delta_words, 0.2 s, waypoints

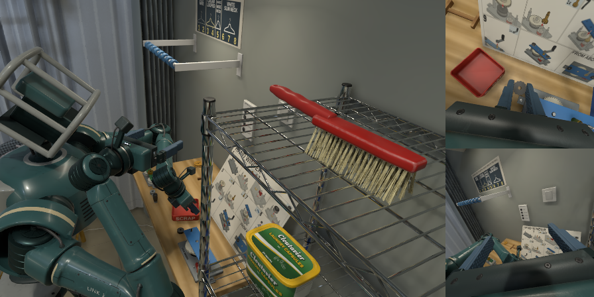R -141 350 689, 47 7 88, 88 0 -47, 110. L -68 735 901, 44 85 30, 56 0 -83, 24. Base. Camera 850, 2 47 88, 100 -5 0

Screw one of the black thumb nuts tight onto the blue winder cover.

R right 0 L left 1 down 5 near 46 tipaway 0 close 24 B500500500
